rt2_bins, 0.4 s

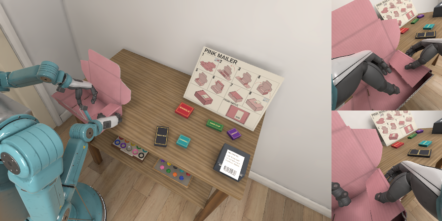R 423 -107 66, 57 60 -57, 61 -77 -20, 54, tips 18 11 125, 22 82 126, 4 77 125. L 418 -10 108, -12 -27 -95, -95 33 3, 42, tips 15 -3 125, 21 -58 124, 4 -63 124. Base. Camera -13 -574 841, 60 24 -76, 46 -88 8

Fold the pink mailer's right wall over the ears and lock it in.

0 128 128 128 128 128 128 119 128 125 128 128 130 128 128 129 128 142 115 127 93 132 176 159 128 115 128 128 128 128 128 128 128 128 128 128
